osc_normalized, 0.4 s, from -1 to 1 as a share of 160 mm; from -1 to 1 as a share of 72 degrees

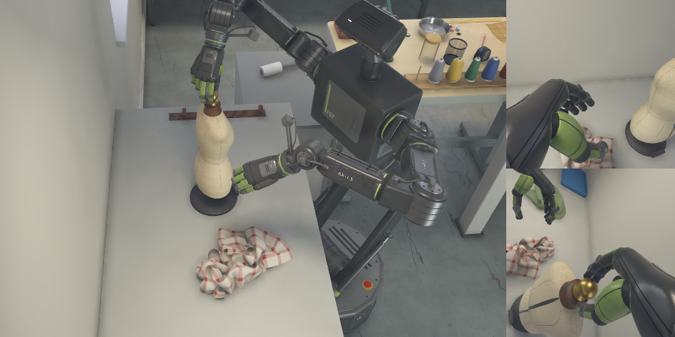R 441 -198 463, 1 0 -100, 81 58 0, 34, tips 15 22 124, 24 71 125, 7 71 125, -10 40 66, -21 39 59. L 466 32 355, -11 -51 -85, -97 23 -1, 59, tips 15 -9 124, 21 -84 126, 4 -84 126, -13 -84 121, -28 -86 109. Base. Camera 1084 831 1509, -41 -52 -75, -82 58 4

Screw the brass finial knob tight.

[0.008, -0.001, 0.006, 0.003, -0.006, 0.487, 0.52, 0.001, 0.012, 0.002, 0.001, -0.007, -0.002, 0.000, -0.022, 0.000, 0.000, 0.000, 0.000, 0.000, 0.000, 0.000, 0.004, 0.003, -0.002, 0.000, 0.000, 0.000, -0.24, 0.000, 0.000, 0.000, 0.000, 0.000, 0.000, 0.000, 0.000, 0.000, 0.000, 0.000, 0.000, 0.000, 0.000, 0.000, 0.000, 0.000, 0.000]
